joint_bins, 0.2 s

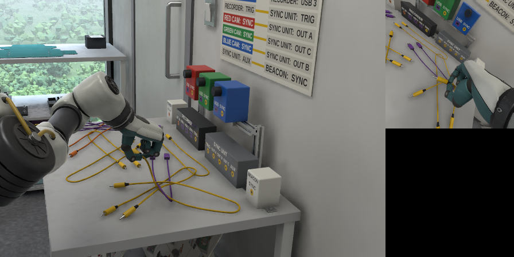R joints -25 47 127 7 -66 70, 369 -386 89, 14 8 -99, 83 -55 8, 0, tips 17 38 106, 19 53 108, 7 45 63, -10 42 56, -22 42 51. Torso joints 378. Base. Camera -469 -888 494, 87 39 -31, 42 -91 3

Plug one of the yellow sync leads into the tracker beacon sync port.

138 114 128 102 96 164 0 128 131 126 129 125 126 128 128 128 128 128 128 128 128 128 128 128 128 128
